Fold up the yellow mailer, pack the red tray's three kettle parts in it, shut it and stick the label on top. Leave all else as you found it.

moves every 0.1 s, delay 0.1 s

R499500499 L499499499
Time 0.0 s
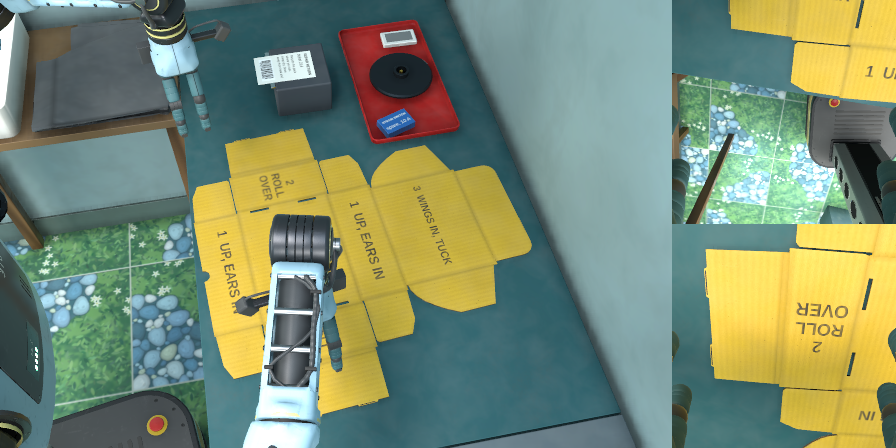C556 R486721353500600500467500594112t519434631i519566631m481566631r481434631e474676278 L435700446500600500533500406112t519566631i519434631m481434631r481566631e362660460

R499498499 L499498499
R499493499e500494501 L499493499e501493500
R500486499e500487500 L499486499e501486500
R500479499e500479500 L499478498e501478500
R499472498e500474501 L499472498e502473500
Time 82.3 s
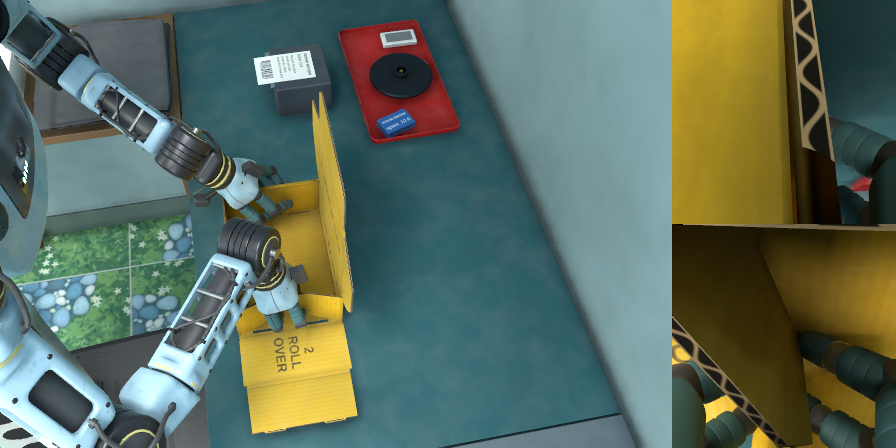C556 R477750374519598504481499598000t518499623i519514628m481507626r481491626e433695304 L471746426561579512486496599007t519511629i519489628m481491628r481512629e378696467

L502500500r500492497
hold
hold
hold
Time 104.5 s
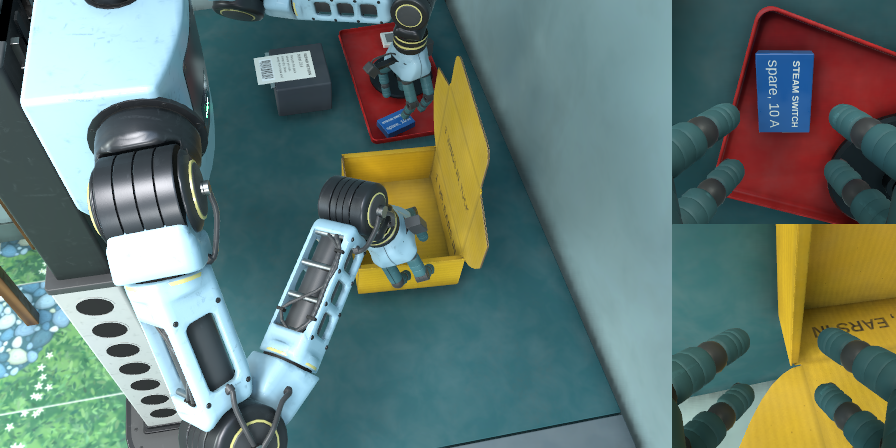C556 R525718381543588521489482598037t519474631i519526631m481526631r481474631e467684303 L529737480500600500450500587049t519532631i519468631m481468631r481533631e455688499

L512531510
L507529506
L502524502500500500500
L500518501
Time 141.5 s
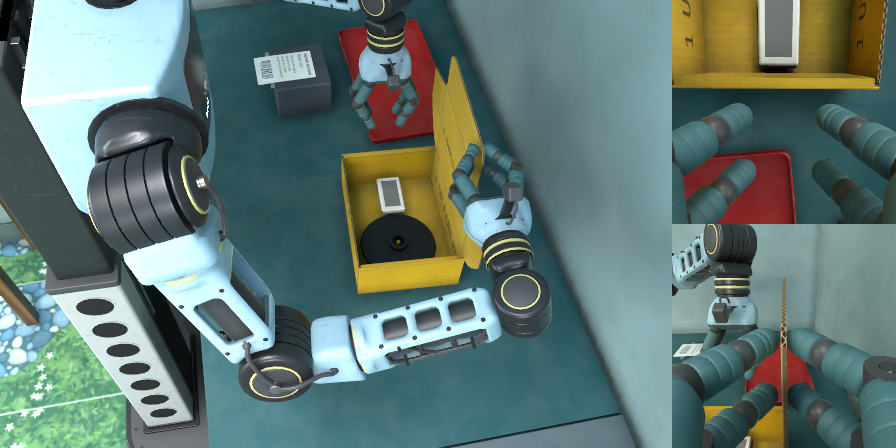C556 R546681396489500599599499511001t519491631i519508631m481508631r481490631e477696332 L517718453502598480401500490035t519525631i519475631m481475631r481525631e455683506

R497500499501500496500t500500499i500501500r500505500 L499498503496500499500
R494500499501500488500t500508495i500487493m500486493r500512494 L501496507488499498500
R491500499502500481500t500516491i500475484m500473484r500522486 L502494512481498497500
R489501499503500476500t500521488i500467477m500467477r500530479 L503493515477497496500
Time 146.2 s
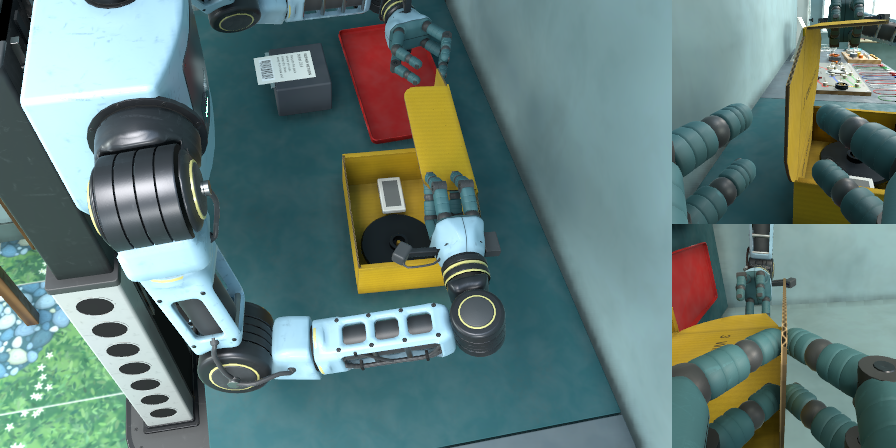C556 R534692395490500599505400501000t519494630i519507631m481505631r481493630e464701337 L537708471531500405405501469035t519525631i519475631m481475631r481525631e451691497

hold
R500497499499500508500t500509496i500482490m500484492r500517491
R500494499498500516500t500501500i500501500m500501500r500499500
R501492499497500522500t500498500i500502500m500502500r500498500
R501491500497500524500t500496500i500504500m500504500r500496500
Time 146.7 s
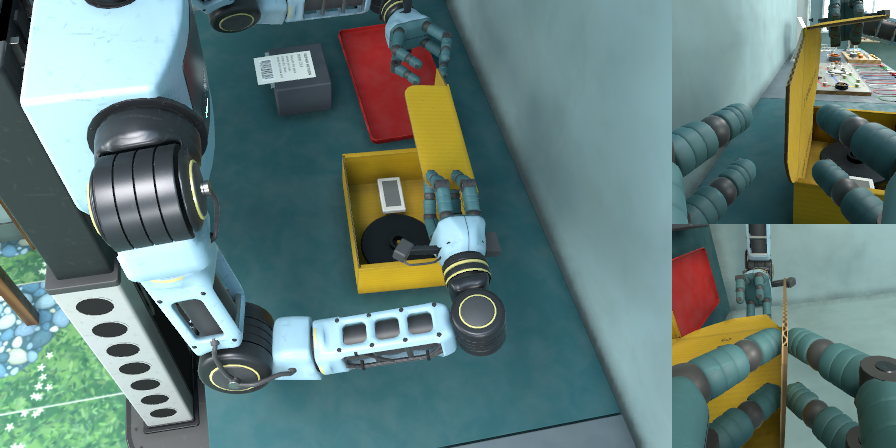C556 R534691395490500599517401502000t519493630i519509631m481508631r481491631e464701336 L537708471531500405405501469035t519525631i519475631m481475631r481525631e451691496

R502490500497500524500t500489500i500510499m500511499r500490500
R503491498498500523500t500483500i500518499m500520499r500484500
R504492486498500520500i500519498m500516499r500487500
R505494471498500517500t500492501i500510500m500509500
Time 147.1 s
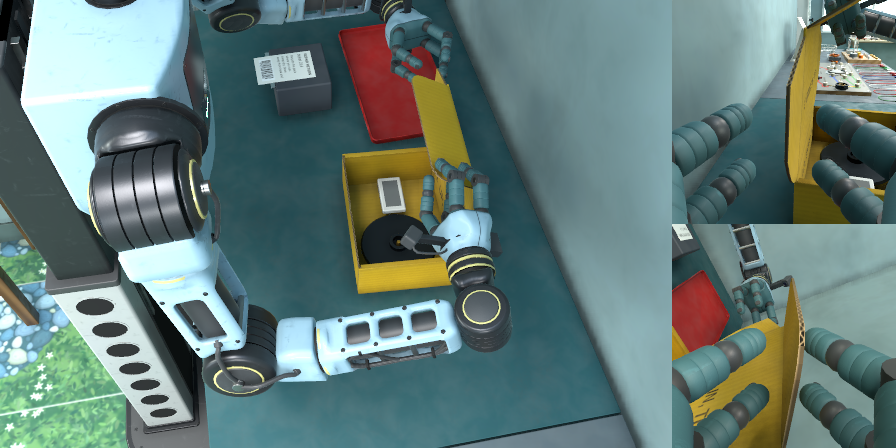C556 R536688394489500599541409505031t519477630i519524631m481524631r481478631e466700335 L537708471531500405405501469035t519525631i519475631m481475631r481525631e451691496

R507496459498501517500i500502500m500502500
R508499455499502518500
R509502457499503520500i500498500r500499500
R509504461499503522500
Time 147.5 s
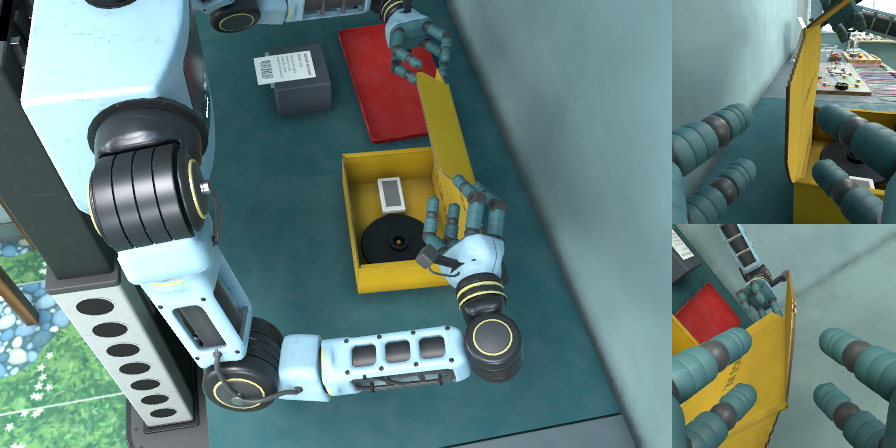C556 R538687381491500600558419505036t519475631i519527631m481526631r481475631e467698329 L537708471531500405405501469035t519525631i519475631m481475631r481525631e450691497

R509506465498504523500
R509507467498504524500
R508508471498505524500
R508511475499505524500
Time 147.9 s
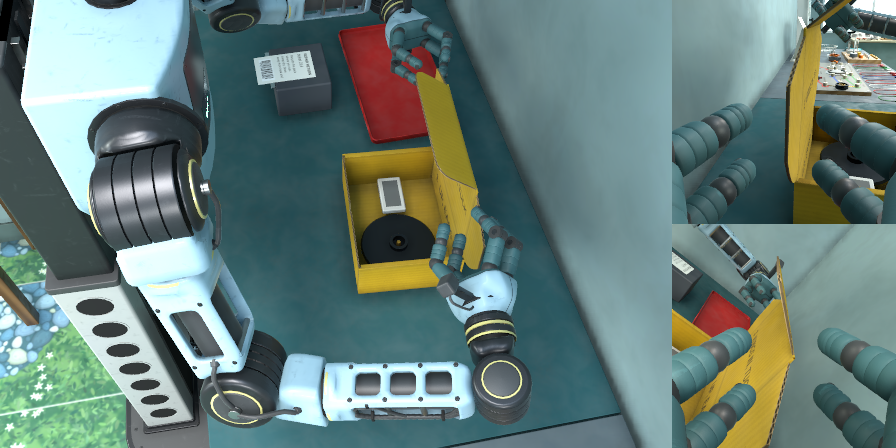C556 R541690370496500600577436503036t519475631i519526631m481526631r481475631e468697324 L537708471531500405405501469035t519525631i519475631m481475631r481525631e450691497

R508515482499505524500
R508519488500505524500
R508522494500505525500
R507524498500505524500
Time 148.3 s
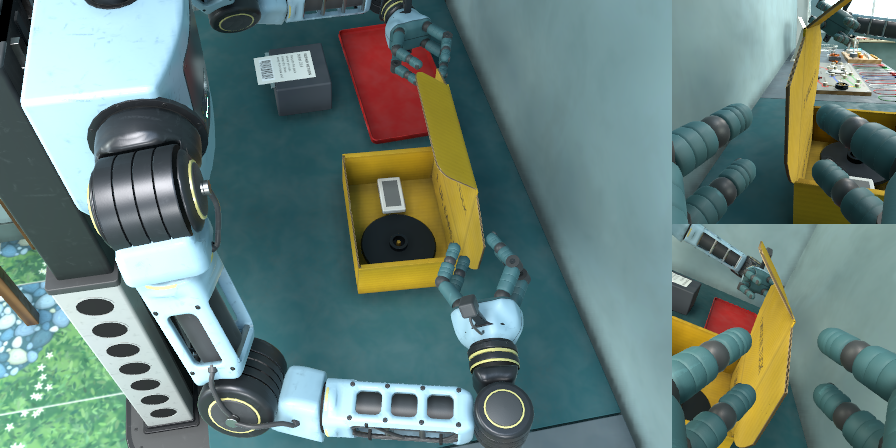C556 R544695365501499600591459499036t519475631i519526631m481526631r481475631e468696322 L537708471531500405405501469035t519525631i519475631m481475631r481525631e451691497

R507525500500505524500
R507526501500506524500
R507526501501506524500
R507524501501505523500
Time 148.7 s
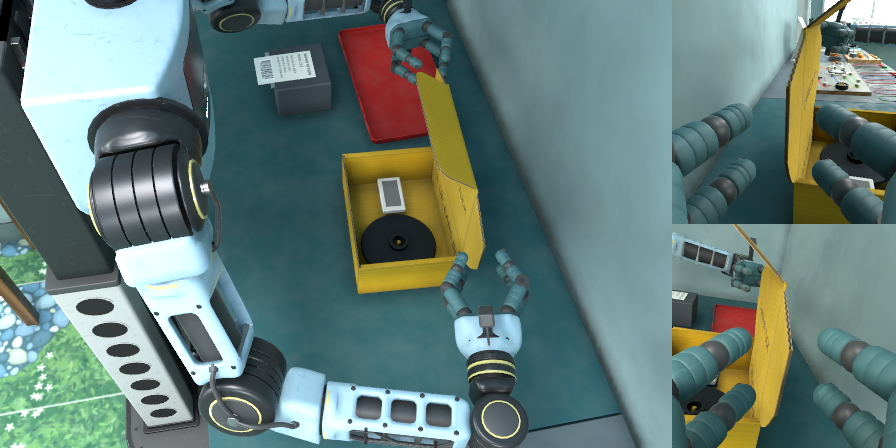C556 R547703366507499600599484493036t519475631i519526631m481526631r481475631e467696322 L537708471531500405405501469035t519525631i519475631m481475631r481525631e450691497

R504517500500504517500
R502510500
hold
hold
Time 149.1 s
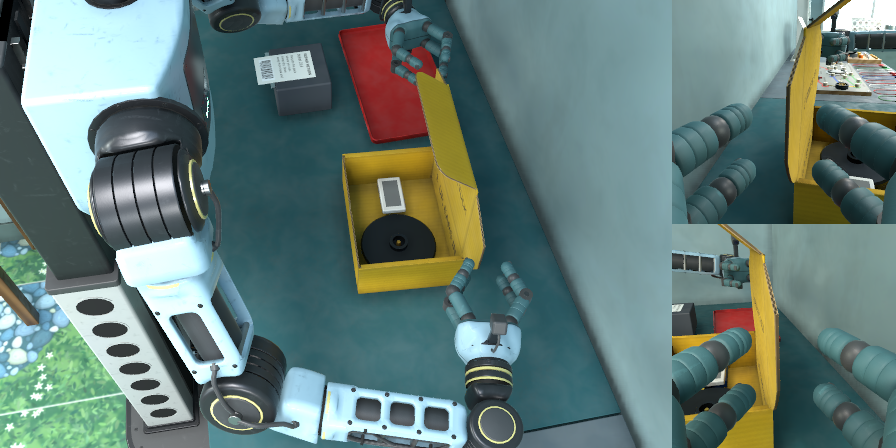C556 R548708366510500599599499490036t519475631i519526631m481526631r481475631e468696323 L537708471531500405405501469035t519525631i519475631m481475631r481525631e450691497

R499500500500500500500
hold
R499499500
R499499502 L499499498
R497499510500502499500 L500499490500498499500
R496499520500504499500 L502499480500496498500
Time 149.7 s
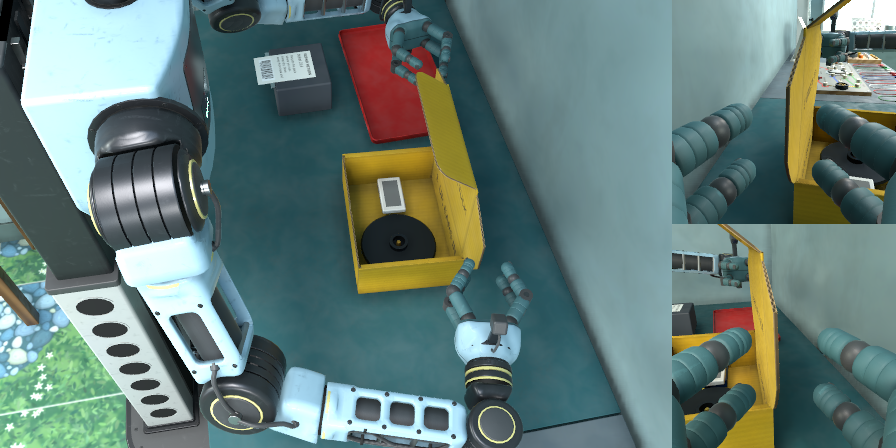C556 R548708366511500599599499489036t519475631i519526631m481526631r481475631e467696323 L537708470531500405405501469035t519525631i519475631m481475631r481525631e450692496

R494499529500506498500 L504500472500495498500
R494499531501506498500 L504499469500495498500
R495499523501505498500 L503499477500496499500
R497499513
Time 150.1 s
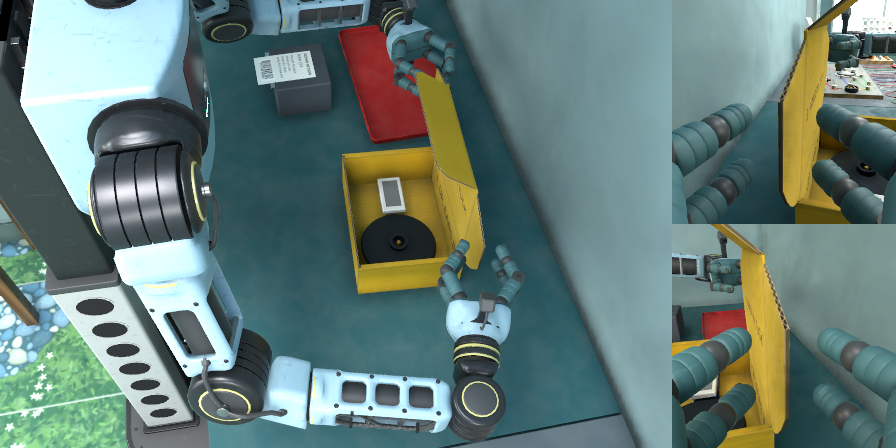C556 R547708375517499599599497483035t519475631i519526631m481526631r481475631e462699327 L539708462536499407407503464035t519525631i519475631m481475631r481525631e447695492

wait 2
L499499499
hold
Rt500506499i500496500m500496500r500505500 Lt500495500i500505500m500505500r500495500
hold
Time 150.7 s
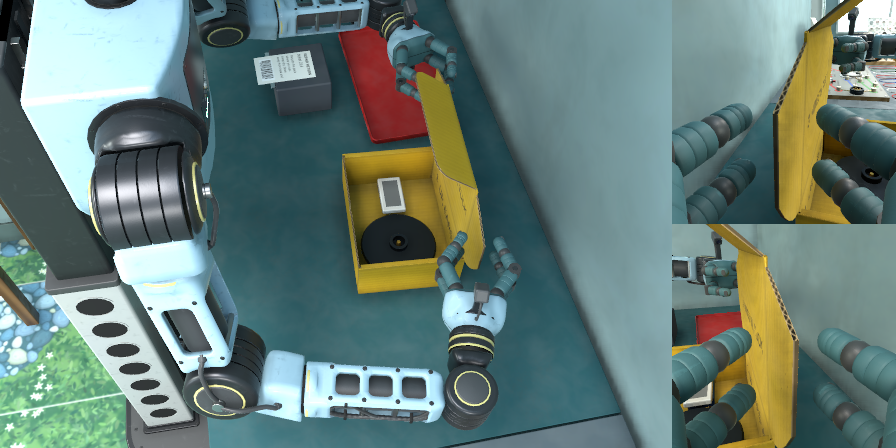C556 R547708376518499598598497482035t519475631i519526631m481526631r481475631e461699328 L539708460537499407407503463034t519525631i519475631m481475631r481525631e446695491

Rt500506499m500496500 Lt500495500i500505500m500505500r500495500
Rt500504500i500496500m500496500r500504500 Lt500495500i500505500m500505500r500495500
Rt500504500m500496500r500504500 Lt500495500i500505500m500505500r500495500
Rt500504500i500496500m500496500r500504500 Lt500495500i500505500m500505500r500495500
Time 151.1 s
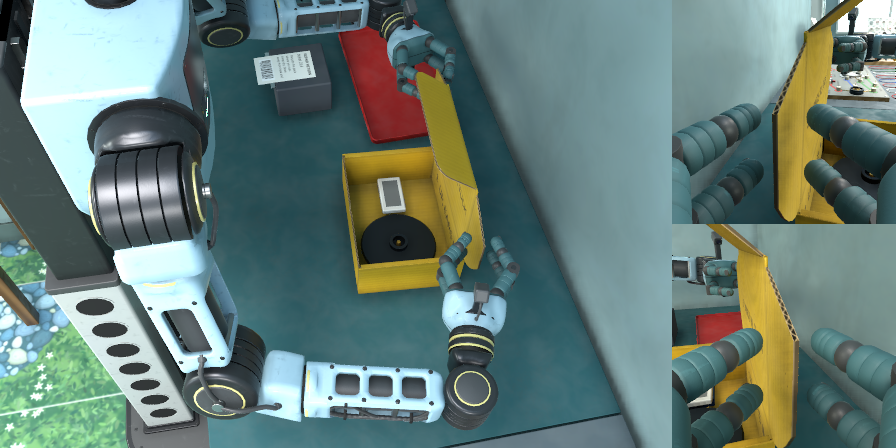C556 R547708376518499598598497482023t519482631i519521631m481521631r481480631e461699328 L539708460537499407407503463021t519518631i519481631m481481631r481519631e446695491

Rt500504500i500496500m500496500r500504500 Lt500495500i500505500m500505500r500495500
Rt500504500m500496500r500504500 Lt500495500i500505500m500505500r500495500
Rt500504500i500496500m500496500r500504500 Lt500495500i500505500m500505500r500495500
Rt500504500m500496500r500504500 Lt500495500i500505500m500505500r500495500
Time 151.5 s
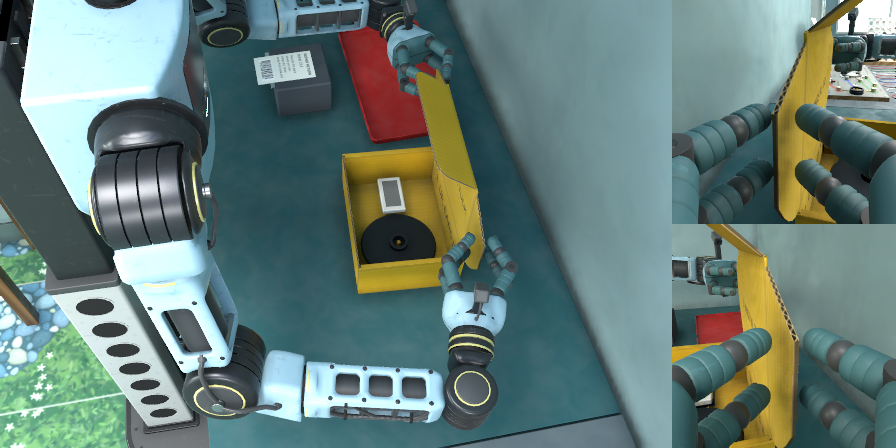C556 R547708376518499598598497482014t519487631i519517630m481516631r481485631e461699328 L539708460537499407407503463009t519512631i519487631m481487631r481513631e446695491

Rt500504500i500496500m500496500r500504500 Lt500495500i500505500m500505500r500495500
Rt500504500m500496500r500504500 Lt500495500i500505500m500505500r500495500
Rt500504500i500496500m500496500r500504500 Lt500499500i500503500m500505500r500495500
Rt500504500m500496500r500504500 Lt500497498i500505498m500505498r500496498
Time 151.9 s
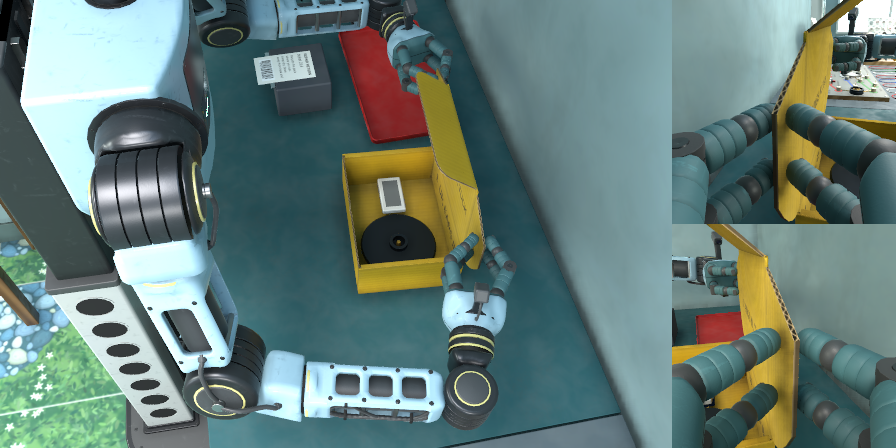C556 R547708376518499598598497482006t519492631i519514630m481512631r481489631e461699328 L539708460537499407407503463001t519508632i519491632m481491632r481508631e446695491

Rt500503500i500496500m500496500r500504500 L499500499t500490495i500516492m500515492r500486493
Rt500499500m500501500r500499500 Lt500483491i500525485m500525485r500476485
Rt500501500i500499500m500499500r500501500 Lt500482490i500527483m500527483r500473483
Rt500508497i500490496m500488495r500511495
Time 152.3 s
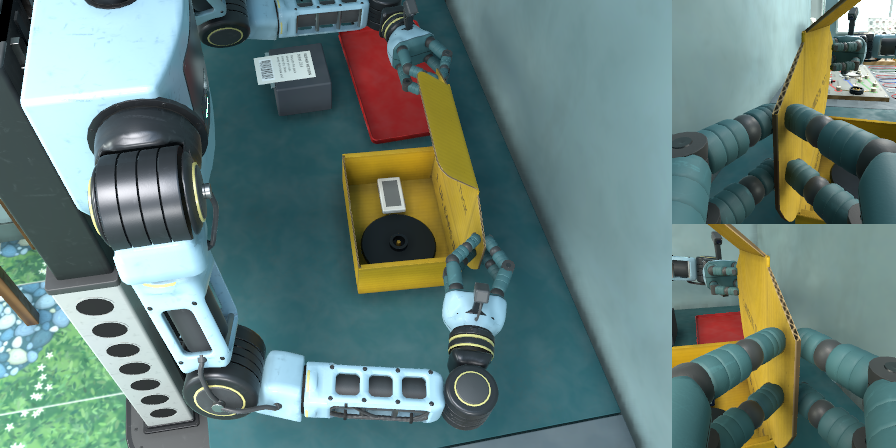C556 R547708376518499598598497482002t519493631i519511631m481511631r481492631e461699328 L539708460537499407407503463000t519506630i519492631m481493631r481507630e446695491

Rt500515492i500480489m500478488r500521488 Li500527483r500475484
Rt500518490i500474485m500473484r500526484
Rt500517490i500475485r500524485
Re501498495
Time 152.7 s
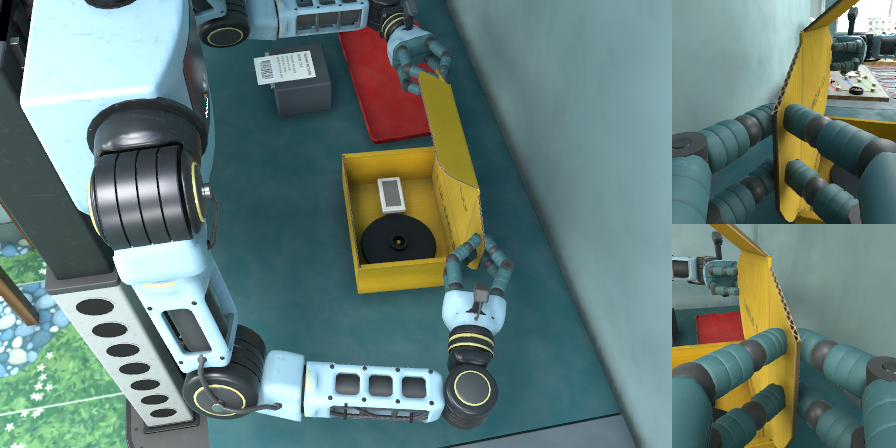C556 R547708377518499598598497482000t519496630i519509630m481508630r481495630e461699328 L539708460536499407407503464000t519506630i519492631m481493631r481507630e446695491

Rt500516491e501496488
R498500500500502500500e495496484 L497500500500498500500
R491500500500508501500e478500489 L491500498500492500500
R484501501500515501500e459503497 L484501495500485500500
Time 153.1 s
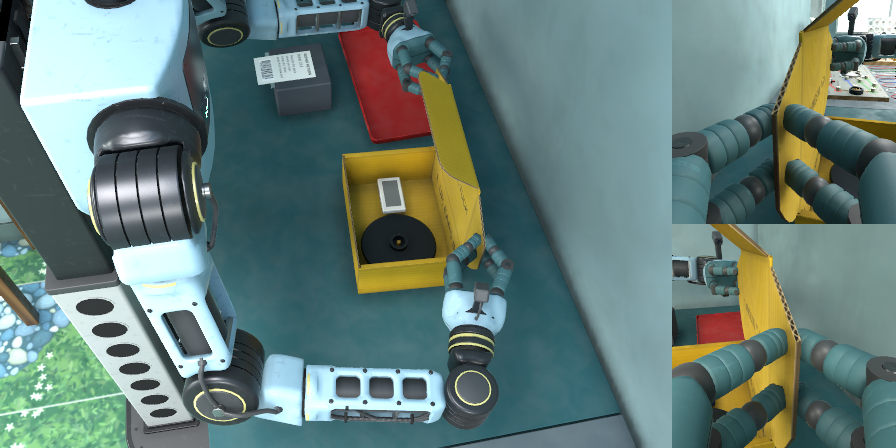C556 R547708377519499598598497481000t519496630i519509630m481508630r481495630e460699325 L539708460537499407407503463000t519505630i519492631m481493631r481507630e444696491

R478501503500521501500e444504505 L478501492499479500500
R476501505501524501500e437501509 L476501489499476500500
R476501508501525501500e436499515 L478501486499475501500
R477500511501525501500 L480500484499475501500
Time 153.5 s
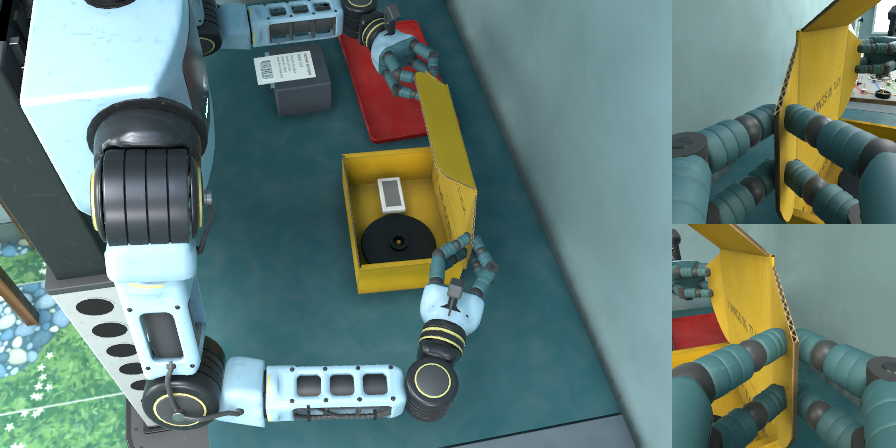C556 R541708377539499592592497461000t519496630i519509630m481509631r481496629e442699327 L534708458556499417417503444000t519506630i519493630m481493631r481506630e427699485

R479500514501525502500r500522487 L482500482499475501500
R480500516501523502500 L485500480499477501500
R483500517501521502500 L487500479499479501500e460494463
R486500518500518501500 L490500478499482501500
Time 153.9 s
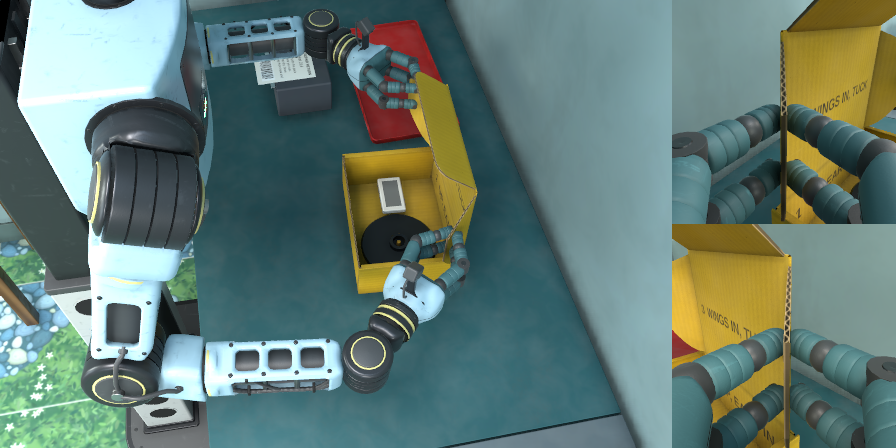C556 R536708381562499579579499438000t519495630i519508629m481508630r481495630e425697336 L528708454576499435435502424000t519506630i519493630m481494630r481506630e411699474

R489499519500515501500 L493500478499485501500t500483491i500525485
R491499517500511501500i500478487r500523485 L496499480499489501500
R495499512501507501500 L498499485
hold
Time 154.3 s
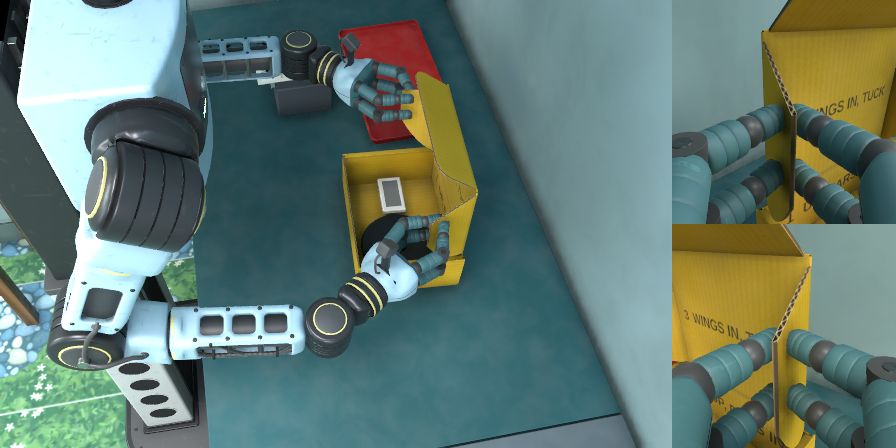C556 R532708386574500568568499426000t519495631i519508629m481507630r481494631e417694344 L526708448585500448448501415000t519507631i519494629m481494630r481507631e404697465

R499500504i500479489m500476486r500525484 L500500495500499500500i500523486m500524485r500473483
R499500503
hold
hold
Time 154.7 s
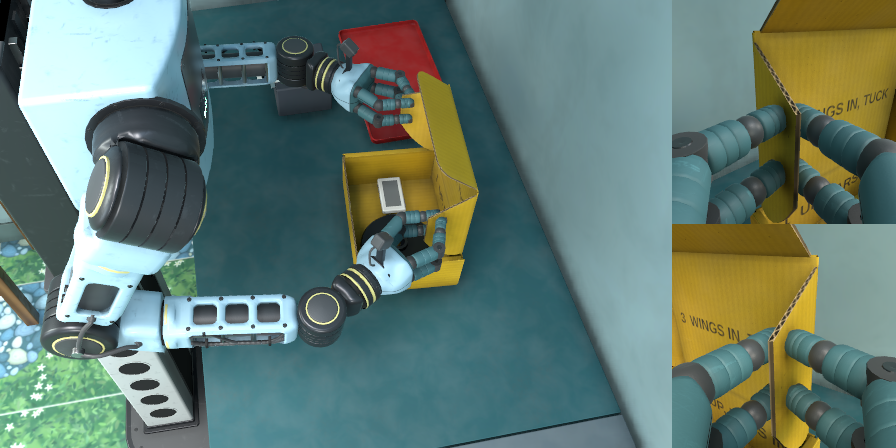C556 R532708387575500566566500425000t519494631i519507629m481507630r481494631e416694345 L526708447587500450450501413000t519507631i519494629m481495630r481508631e404697464

R493500506t500512493i500486493m500484492r500517490 L495500493t500488494i500515493m500516492r500481490
R487500510t500503499i500497499m500496499r500504499 L490500488t500497499i500504499m500504499r500495498
R482499516501497500500t500499500i500502500m500501500r500498500 L487500481499503500500t500501500i500498500m500498500r500501500
R482499521500495500500t500497499i500504500m500503500r500497499 L487499476499505500500t500503500i500496500m500497500r500503500
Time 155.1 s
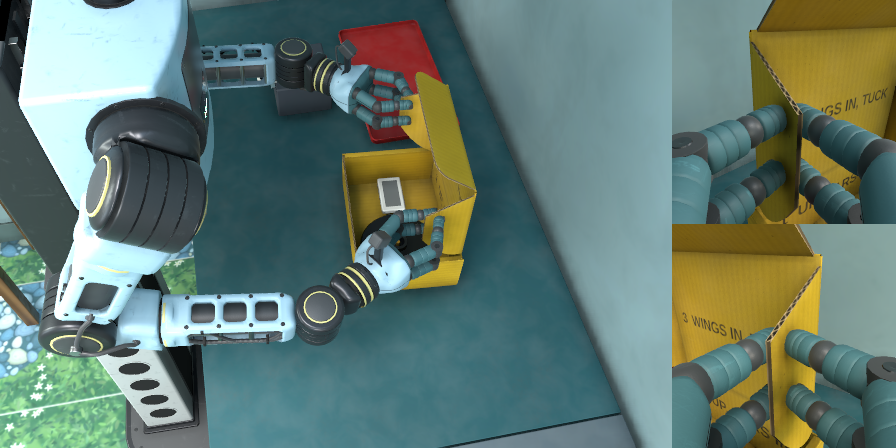C556 R530708388575500566566500425000t519493632i519508629m481508630r481492632e414692346 L525708446587500450450501413000t519509632i519494630m481494630r481509632e402696463

R485499524500493500500t500493499i500507501m500507500r500493499 L491499474500506500500t500506499i500493500m500493500r500506499
R491499525500493500500t500483499i500520502m500519501r500482499 L496499474500507500500t500517498i500481500m500482500r500517498
R496500524500493500500t500481499i500522501m500520500r500481499 L501499475500507500500t500517498i500480500m500481499r500517497
R500500522500493500500t500488499i500521500m500518499r500488499 L505500477500507500500t500510499i500481500m500483499r500511499
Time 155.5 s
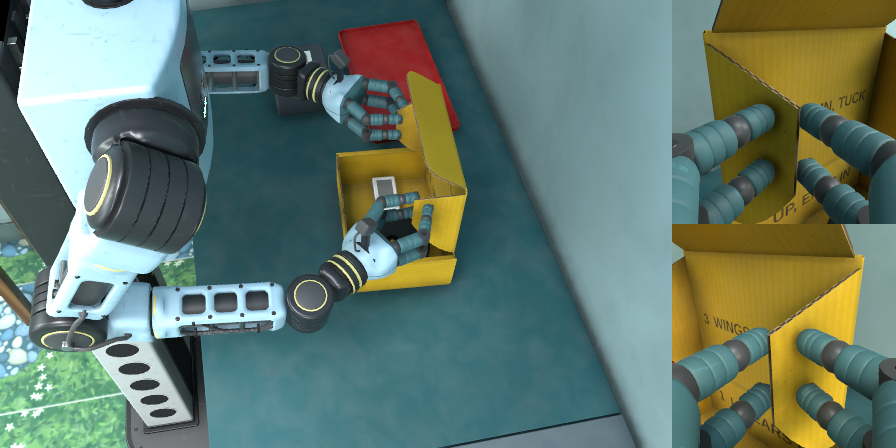C556 R526708395571500570570500429025t519480631i519522630m481522631r481481631e413692346 L522708438584500445445501416025t519521631i519480630m481480631r481520631e401695462

R503500521500493500500t500497500i500515500m500512499r500497500 L508500479500507500500t500501500i500487500m500489499r500503500
R505501519500493500500t500502500i500504500 L510501482500507500500t500498501i500497501r500499501
R505500514t500502501i500494501m500501501 L508500487i500506501m500499501
Ri500489501m500497501 Li500508501m500503501
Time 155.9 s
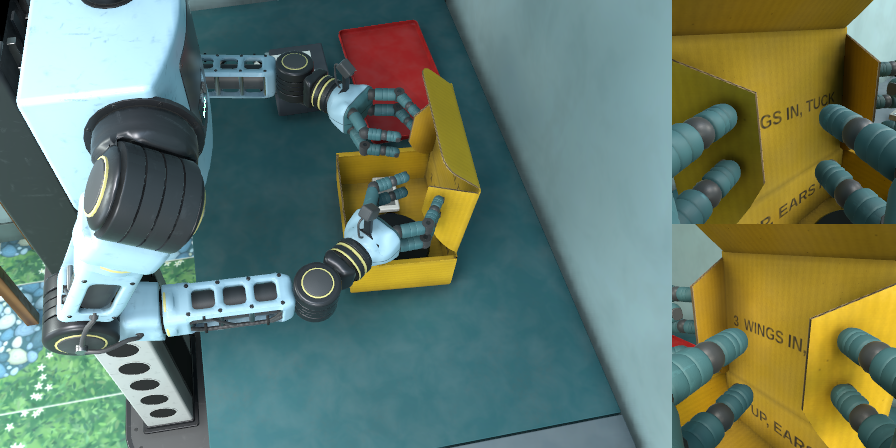C556 R527707402566500575575499434047t519474631i519537630m481538630r481474631e417694346 L524708431580500439439501420044t519526631i519467631m481464630r481527631e405697463

R501500504i500490500m500494500 Lm500506501r500499500
Rm500492500 Lm500508501
Ri500497500m500492500 Li500502500m500509501
Rm500492501 Lm500508500
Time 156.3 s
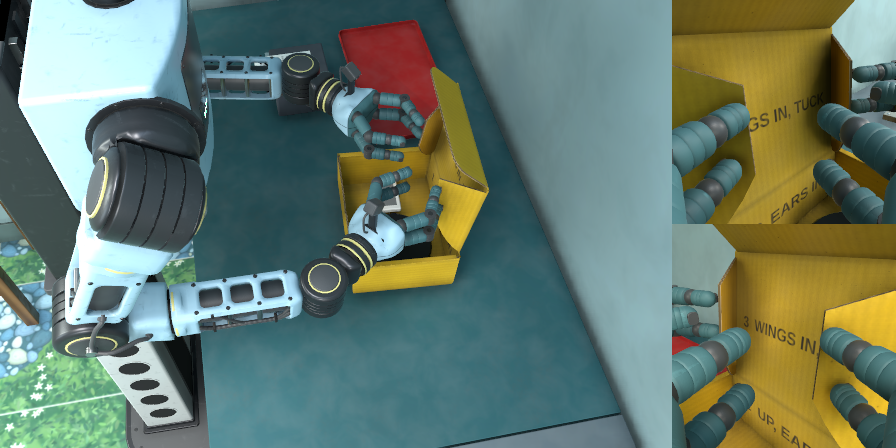C556 R527708403565500576576500435036t519474631i519527631m481534630r481474631e418695346 L525708430579500438438501421036t519526631i519474631m481468631r481526631e406698464

Rm500492500 Lm500507500
R500500498501499500500m500493500 L499500501500501500500m500506500
R496500482501495500500 L492500516500505500500
R492500463500489500500m500496500 L484500534500510500500m500503499
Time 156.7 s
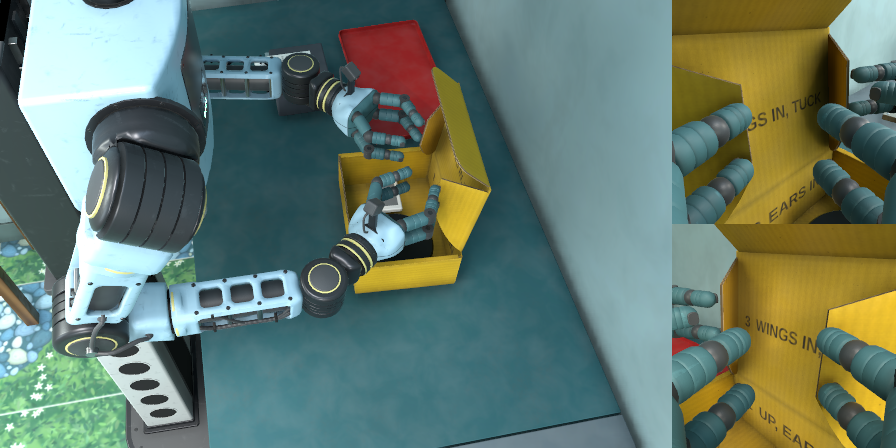C556 R527708403565500576576500435036t519474631i519526631m481527631r481474631e418695345 L524708430578500438438501422035t519526631i519475631m481475631r481526631e406697465

R493500450500483500500m500498500 L482500547500517500500
R498500447500478500500 L486500551500521500500
R505500450500476500500m500501500 L494499550500524500500m500499500
R511499455500474500500m500502500 L501499547500525500500m500497501
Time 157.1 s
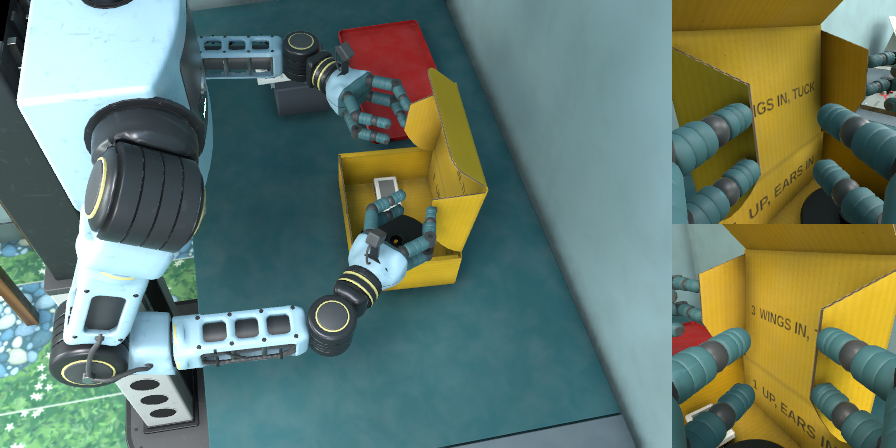C556 R525708389550500586586500450035t519474631i519526631m481525631r481474631e424696331 L519708443566500425425501434035t519526631i519475631m481478630r481526631e409697478

R518499461500474500500 L508499543500526500500
R523498467500474500500m500500501 L515498537500526500500
R530497476500474499500m500499500 L523497530500526500500m500499500
R535496485500474499500m500499500 L531496522500526499500
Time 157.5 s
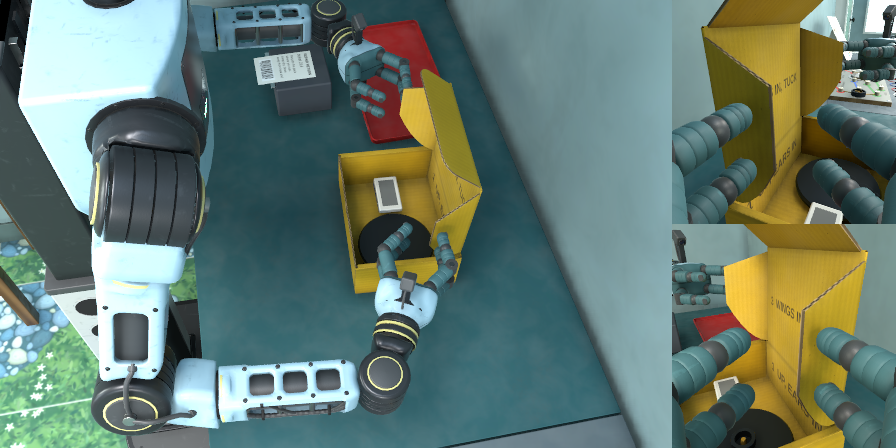C556 R529708378524500597597500476035t519474631i519526631m481526631r481474631e444697320 L522708456543500410410500457035t519526631i519475631m481475631r481526631e427697491

R541494497500474499500 L539494512501526499500
R544493505499476499500 L544492504501525498500
R534493507499482499500 L535492500501518499500
R520494505
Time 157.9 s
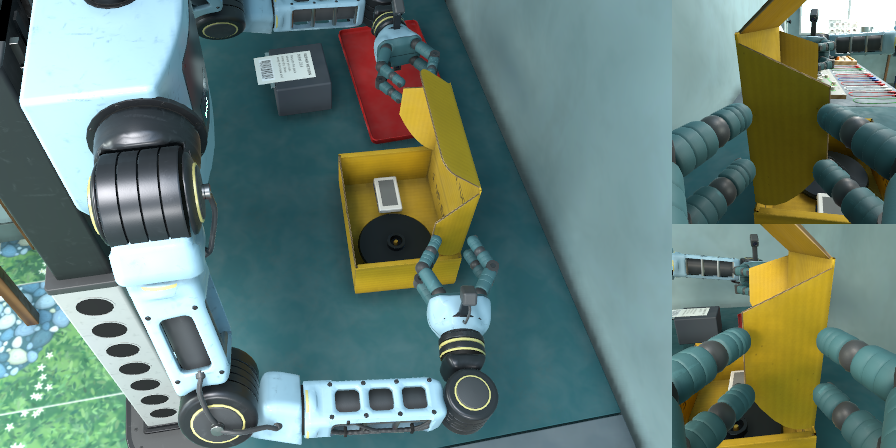C556 R541707376496499600600499504035t519474631i519526631m481525631r481474631e470694320 L533707459516499401401502484035t519526631i519475631m481475631r481526631e455691494

L507496499502504500500
hold
hold
L500499500500500500500
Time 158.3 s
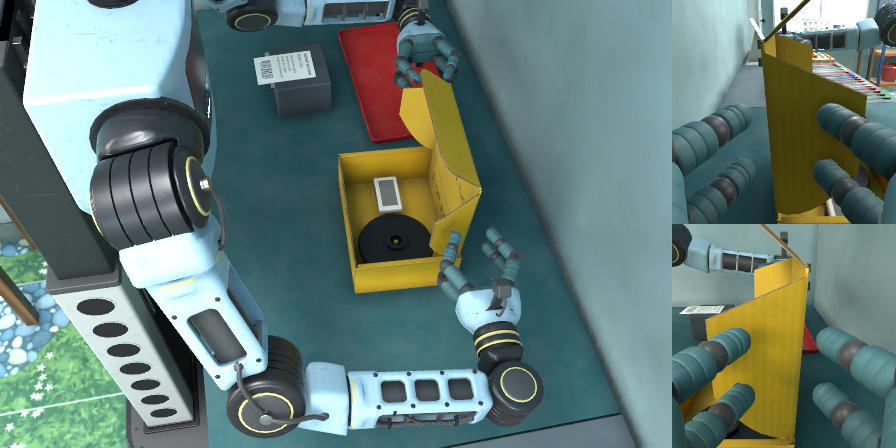C556 R544706377490500600599498510035t519474631i519526631m481525631r481474631e474693321 L536706459510500400401502490035t519526631i519475631m481475631r481526631e459689494

hold
L500500500
hold
hold
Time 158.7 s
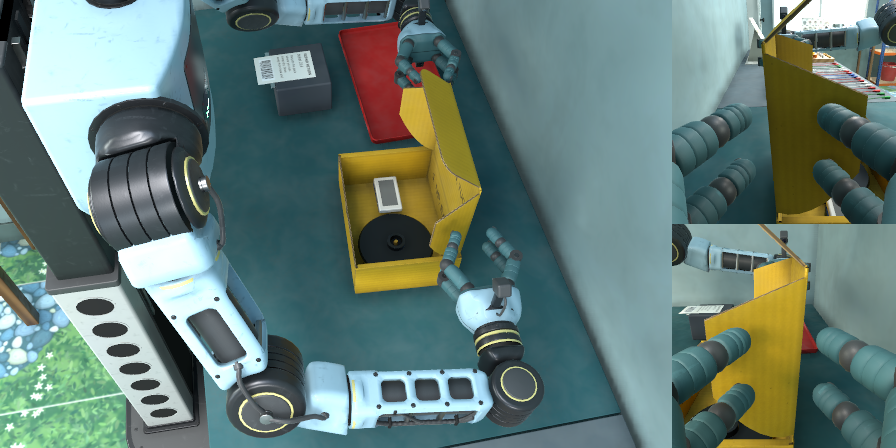C556 R545706377490500600600499510035t519474631i519526631m481525631r481474631e474693321 L537706459510500400400502490035t519526631i519475631m481475631r481526631e459689494

hold
hold
R498499511500498501500 L500498490500501501500
R497498522500497502500 L501497479500503503500
